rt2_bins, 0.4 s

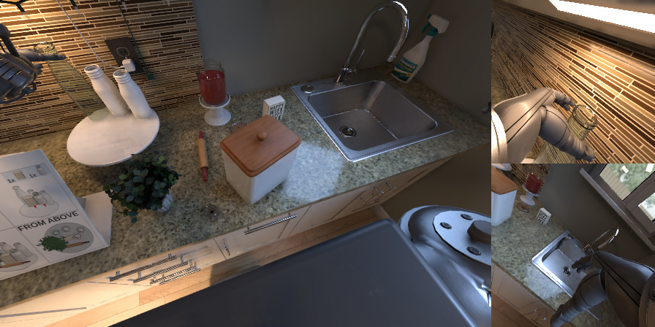R 215 -645 302, 0 0 -100, 100 0 0, 80, tips 13 -7 104, 20 85 106, 5 86 105, -8 34 56, -18 32 50. L 819 325 312, 81 -47 -35, -50 -86 0, 74, tips 12 4 105, 20 -83 106, 5 -83 106, -8 -34 53, -18 -34 47. Base. Head -19 55. Camera 120 -25 574, 54 -18 -82, -32 -95 0

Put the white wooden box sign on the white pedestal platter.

0 157 144 118 133 113 135 0 128 128 128 128 128 128 128 128 128 128 128 128 128 128 128 113 138 132 128 128 128 20 128 128 128 128 128 128 128 128 128 128 128 129 128 128 129 128 128 128 128 128
